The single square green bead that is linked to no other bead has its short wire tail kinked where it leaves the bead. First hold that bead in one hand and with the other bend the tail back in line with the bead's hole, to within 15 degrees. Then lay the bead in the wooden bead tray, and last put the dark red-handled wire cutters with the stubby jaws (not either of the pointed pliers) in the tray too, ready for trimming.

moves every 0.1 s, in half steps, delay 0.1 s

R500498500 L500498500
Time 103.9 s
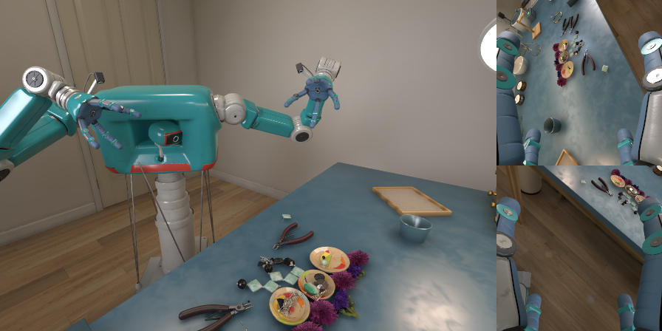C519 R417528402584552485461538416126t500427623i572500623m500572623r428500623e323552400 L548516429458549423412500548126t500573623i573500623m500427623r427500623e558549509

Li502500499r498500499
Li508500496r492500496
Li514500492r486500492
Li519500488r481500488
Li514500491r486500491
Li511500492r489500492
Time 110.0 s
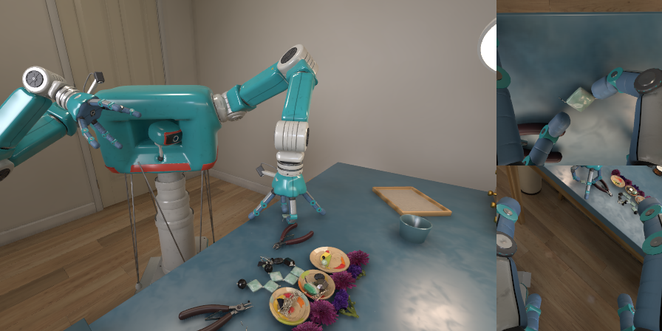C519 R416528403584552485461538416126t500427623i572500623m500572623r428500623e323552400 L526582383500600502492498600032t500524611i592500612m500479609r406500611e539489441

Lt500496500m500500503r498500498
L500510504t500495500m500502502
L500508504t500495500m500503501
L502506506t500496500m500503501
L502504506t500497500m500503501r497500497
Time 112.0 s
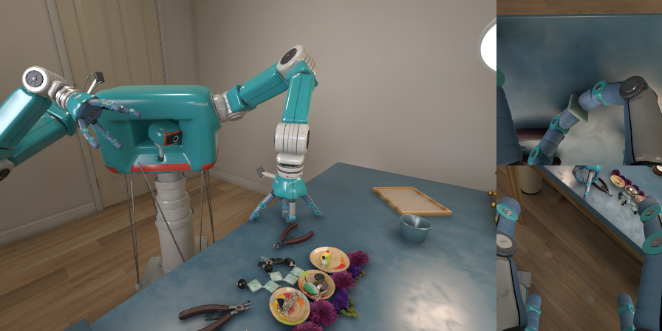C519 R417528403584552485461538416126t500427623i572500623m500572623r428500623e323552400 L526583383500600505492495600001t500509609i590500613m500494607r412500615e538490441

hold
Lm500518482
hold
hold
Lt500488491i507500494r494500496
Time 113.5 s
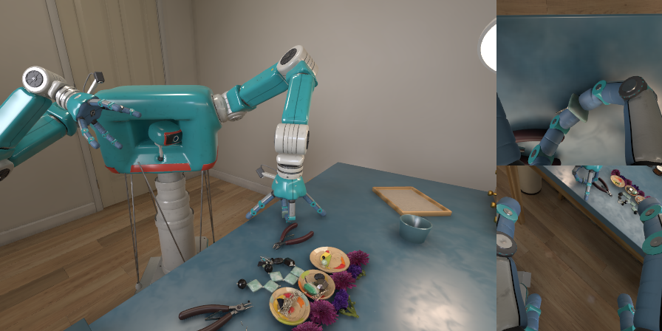C519 R417528403584552485461538416126t500427623i572500623m500572623r428500623e322551400 L526583383500600505492495600001t500509609i598500607m500494607r404500609e538490440

Re460458500
Re458454501
R501500502e462454503
R503500498504502500500e478468502 L501494502
R509500492512506497500e497492499 L501482502
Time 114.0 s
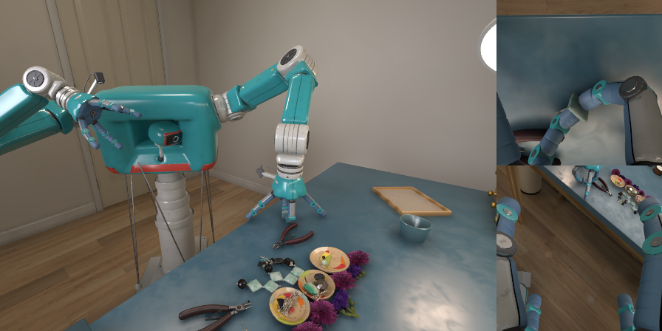C519 R417528402584552485460539417126t500427623i572500623m500572623r428500623e313540400 L526583384500600505492495600001t500509610i598500607m500494607r404500609e538490441

R515500486521510496500 L501466502
R518500484526512496500 L498454501
R522502479527514494500 L502448496497498499500
R523502476529514493500 L506444491493498497500
R523502476531514492500 L508454483486496497500
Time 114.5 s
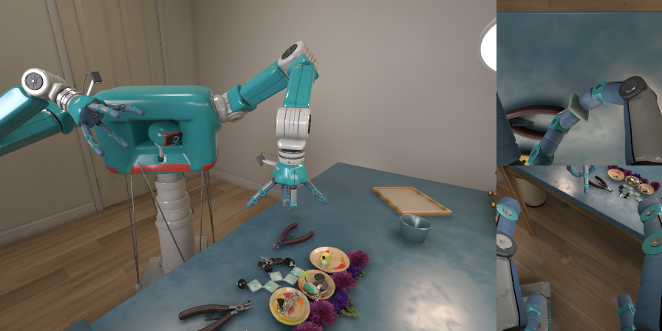C519 R423529396585551488454562436126t500427623i572500623m500572623r428500623e318543399 L527570382501600501491499600001t500509610i598500607m500494607r404500609e539486445

R524502478532516494500e518508495 L511472476481494496500
R525502477532516494500e516502495 L513488473481494496500
R525502477531516492500 L512498471480494494500
R523502476531516492500 L511504472478494495500
R523502476532516494500 L509502473477494498500
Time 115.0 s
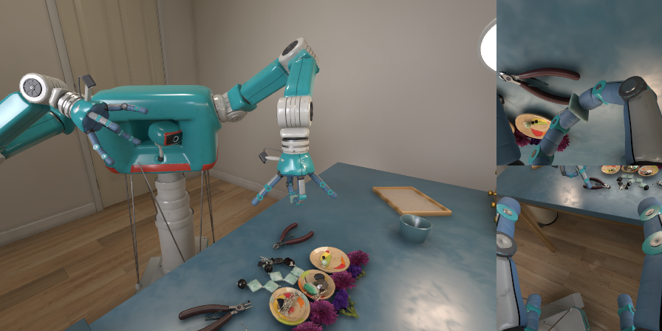C519 R429531389587548490451580465126t500427623i572500623m500572623r428500623e323545397 L530569373505598482485519597001t500509610i598500607m500494607r404500609e540484447

R524502478532514494500 L509498473476494499500e509506506
R524502478531514492500 L508496471476496499500
R523502476531516492500 L504496473477498501500
R523502476532516494500 L502494473477498501500
R524502478532516494500 L500492474477498501500
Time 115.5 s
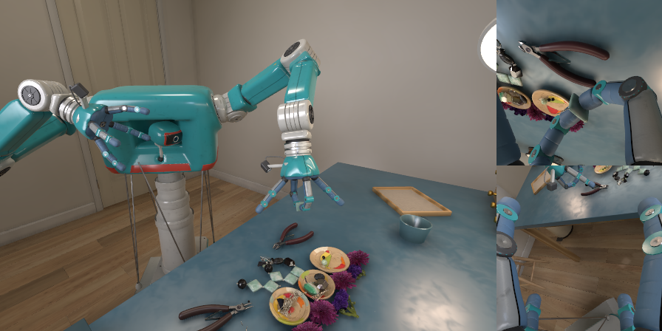C519 R435532383589546491454589495126t500427623i572500623m500572623r428500623e330548397 L532568366506593463482538591001t500509610i598500607m500494607r404500609e542485449

R524502478532516494500 L497492476478500502500
R524502478529516493500 L495490477477500505500
R525502477529514493500 L493490478478500507500
R525502477532514494500 L490488480478502507500
R523502476532516494500 L487486483477504508500
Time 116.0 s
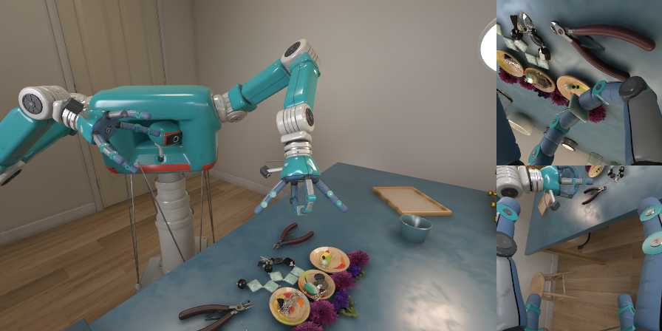C519 R442533376590543492461588528126t500427623i572500623m500572623r428500623e337551396 L530566359502583444480555581001t500509610i598500607m500494607r404500609e542485450

R523502476531516492500 L485486484478506510500
R524502478531516492500 L481486486480506510500
R524502478532516494500 L478484488481506512500
R525502477532516494500 L476482489481508512500
R525502477531516492500 L474484493484510512500
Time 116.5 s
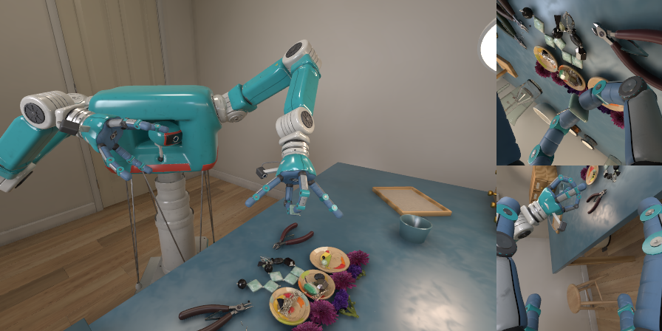C519 R450535368592539490475575561126t500427623i572500623m500572623r428500623e344553396 L524562354489569429479568570001t500509610i598500607m500494607r404500609e544485451

R527502478531516492500 L472486497484510512500
R525502479532514494500 L469484500485512514500
R525502479532514494500 L469484503486512516500
R525502477531516492500 L465484505488514515500
R527504478531516492500 L468484509488514515500
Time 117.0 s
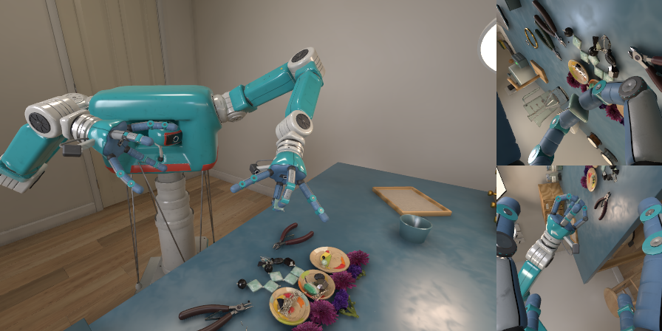C519 R456536362593536489488557581126t500427623i572500623m500572623r428500623e352554397 L516558354474559424477573564001t500509610i598500607m500494607r404500609e549490454

R527504478530516495500 L465484513491514515500
R527502478530516495500 L467486516494516516500
R527502478532516494500 L464486518494518516500
R528504477532516494500 L463488521494516516500
R530504481531514492500 L466488521495516515500
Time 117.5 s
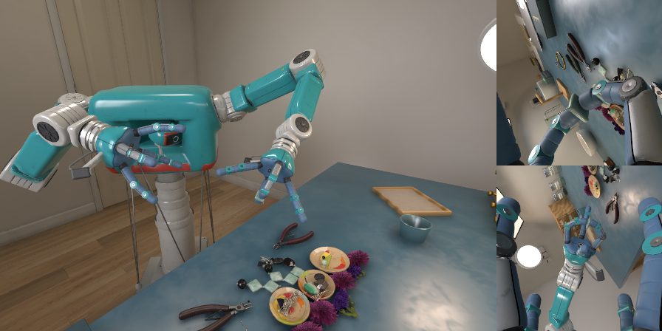C519 R464538355593534485505527596126t500427623i572500623m500572623r428500623e360553397 L505555358453547426475574562001t500509610i598500607m500494607r404500609e550491456

R530504481531514492500 L469490522497516514500
R529506479532516494500 L471490521498514511500
R533506481532516494500 L477492519499512510500
R536506482531516492500 L480492517498510508500
R537508484531516492500 L481494512499510506500
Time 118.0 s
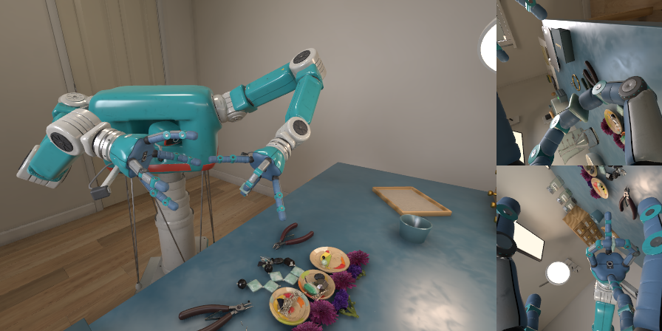C519 R472540350593533482519500598126t500427623i572500623m500572623r428500623e370552399 L498553363441541431476573564001t500509610i598500607m500494607r404500609e549490456

R545512493527514494500 L491496508500506504500
R555518501521510496500
R553518509513506499500
R544516517
R527510513500502500500
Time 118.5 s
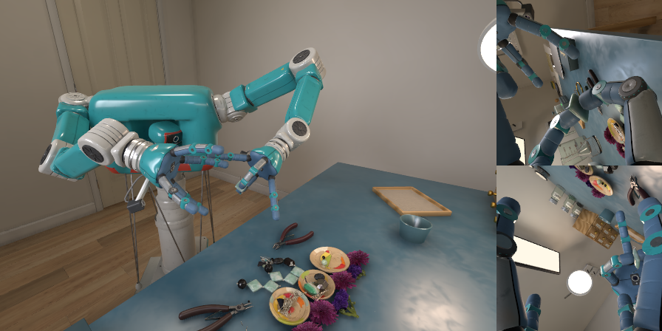C519 R485546350592533480527482595126t500427623i572500623m500572623r428500623e381549402 L497553364438540433476572565001t500509610i598500607m500494607r404500609e549490456

hold
hold
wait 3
R499496503
R499494503
hold
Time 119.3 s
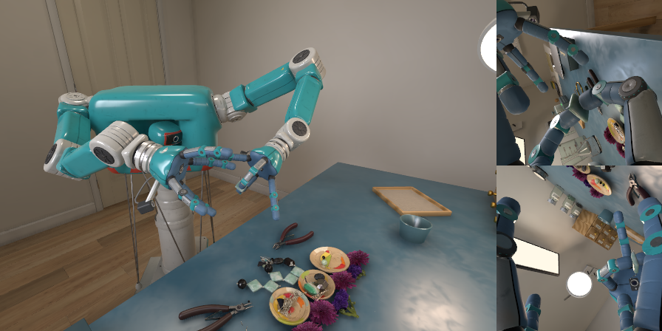C519 R487546351592533480527483595126t500427623i572500623m500572623r428500623e382549403 L497553364438540433476572565001t500509610i598500607m500494607r404500609e549490456

hold
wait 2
Re494494494
R499498503e485486488
Re482480483
Re482478483 L498496501
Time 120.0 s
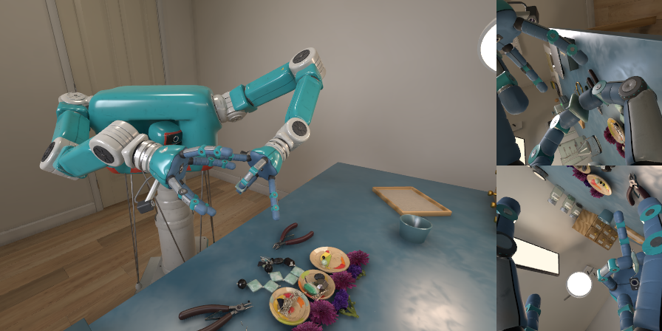C519 R487546351592533479527483595126t500427623i572500623m500572623r428500623e379546400 L497553364438540433476572565001t500509610i598500607m500494607r404500609e549489456

R504500502
R511506502
R517508501
R517508501502500499500
R516510499
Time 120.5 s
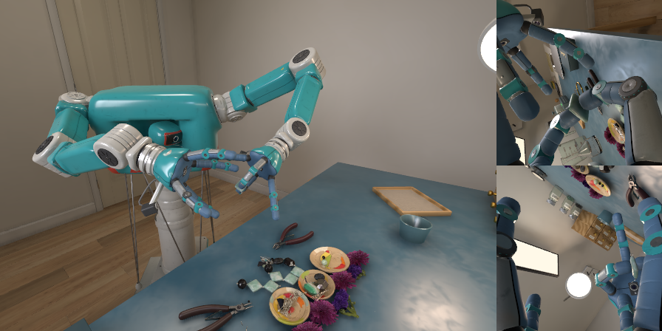C519 R490548350592533480527482595126t500427623i572500623m500572623r428500623e381544400 L496553364438540433476572565001t500509610i598500607m500494607r404500609e549489456

R516510499501500502500
R512508497
R508508497
R503508501
R499506506
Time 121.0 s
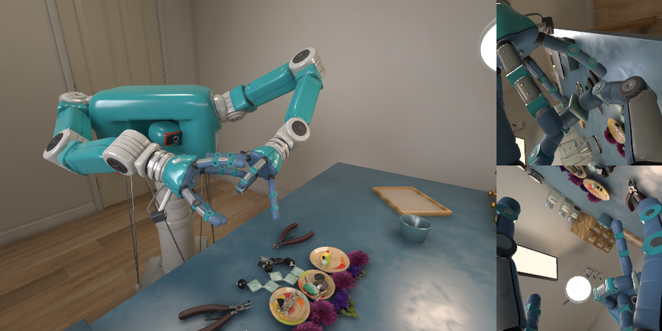C519 R492551349592533480527482594126t500427623i572500623m500572623r428500623e385543402 L496553364438540433476572565001t500509610i598500607m500494607r404500609e549489456

R498504508
R496504509
R496502509
R496502509m500503499
R498498511
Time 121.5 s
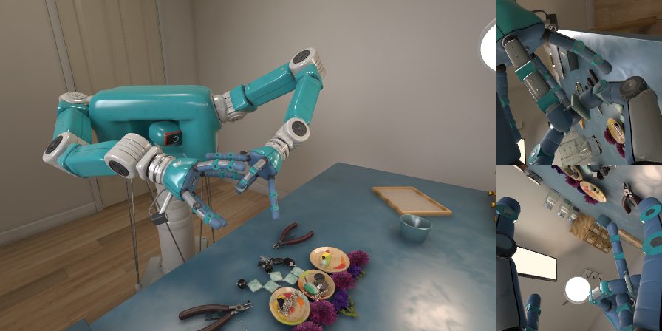C519 R492553351592533480528482594126t500427623i572500623m500570624r428500623e383545402 L496553364438540433476572565001t500510610i598500607m500495607r404500609e549490456

R499498513m500505498
R499498513
R498498511m500507497
R498498511m500508497
Rm500509496
